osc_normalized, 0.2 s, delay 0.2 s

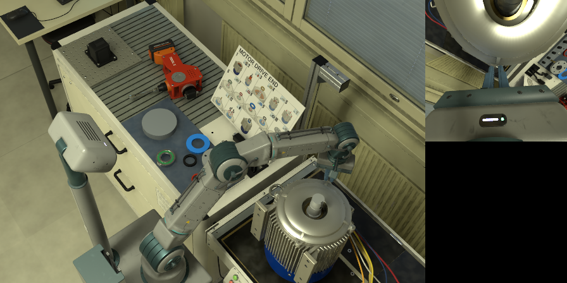R 620 -169 353, 0 0 -100, -61 80 0, 9. Base. Camera -273 -620 1798, 38 45 -81, 78 -63 2

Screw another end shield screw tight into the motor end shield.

[0.000, 0.000, 0.000, -0.009, 0.006, -0.043, 1.00, 0.000, 0.000, 0.000]
